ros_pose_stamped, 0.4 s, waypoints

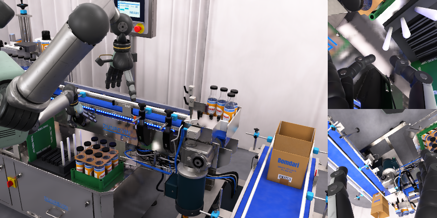R 445 -191 730, 0 1 -100, 0 100 1, 126, tips 0 -75 145, 23 74 147, 0 74 147, -23 74 147. L 539 522 260, 19 7 -98, -94 28 -16, 25, tips 0 22 145, 23 -98 134, 0 -20 146, -23 -98 134. Base. Camera -91 -1161 1146, 55 73 -40, 81 -59 4
right_pose: {position: {x: 0.4452, y: -0.1910, z: 0.7298}, orientation: {x: 0.000, y: 1.000, z: 0.003, w: 0.001}}
right_gripper: {position: 0.1261}
right_thumb: {thumb_x: 0.0000, thumb_y: -0.0753, thumb_z: 0.1451}
right_index: {index_x: 0.0230, index_y: 0.0736, index_z: 0.1467}
right_middle: {middle_x: 0.0000, middle_y: 0.0736, middle_z: 0.1467}
right_ring: {ring_x: -0.0230, ring_y: 0.0736, ring_z: 0.1467}
left_pose: {position: {x: 0.5393, y: 0.5221, z: 0.2598}, orientation: {x: -0.598, y: 0.795, z: -0.030, w: 0.097}}
left_gripper: {position: 0.0247}
left_thumb: {thumb_x: 0.0000, thumb_y: 0.0223, thumb_z: 0.1450}
left_index: {index_x: 0.0230, index_y: -0.0976, index_z: 0.1335}
left_middle: {middle_x: 0.0000, middle_y: -0.0202, middle_z: 0.1462}
left_ring: {ring_x: -0.0230, ring_y: -0.0976, ring_z: 0.1335}
base: {forward: 0.0000, left: 0.0000, turn_left: 0.000}

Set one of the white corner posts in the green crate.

right_pose: {position: {x: 0.4454, y: -0.1909, z: 0.7297}, orientation: {x: 0.000, y: 1.000, z: 0.003, w: 0.000}}
left_pose: {position: {x: 0.5397, y: 0.5199, z: 0.2151}, orientation: {x: -0.604, y: 0.791, z: -0.029, w: 0.096}}
left_gripper: {position: 0.0249}
left_thumb: {thumb_x: 0.0000, thumb_y: 0.0219, thumb_z: 0.1449}
left_index: {index_x: 0.0230, index_y: -0.1022, index_z: 0.1289}
left_middle: {middle_x: 0.0000, middle_y: -0.0207, middle_z: 0.1460}
left_ring: {ring_x: -0.0230, ring_y: -0.1022, ring_z: 0.1289}
base: {forward: -0.0001, left: 0.0001, turn_left: 0.000}
